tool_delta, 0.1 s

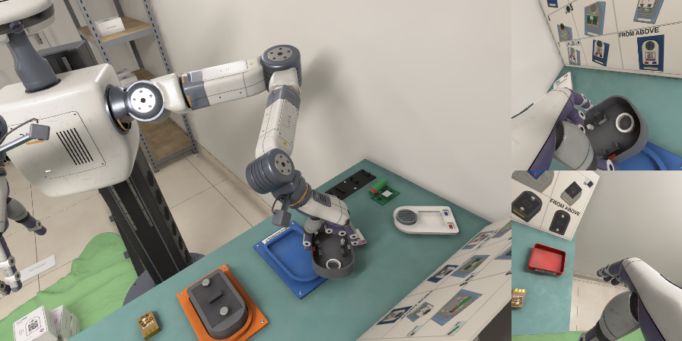R -450 364 348, 0 100 0, 16 0 -99, 96, tips 15 -12 123, 21 106 124, 4 106 125, -13 107 122, -28 104 102. L 65 561 462, -1 100 -2, -100 -1 7, 55, tips 15 1 124, 15 -94 126, 6 -45 63, -10 -43 56, -22 -42 51. Base. Camera 631, -10 59 80, 99 17 0

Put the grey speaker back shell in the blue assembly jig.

R500500500 L490536501500499465485t501480500i501519501m500500501r500501500l501500500 B500500500
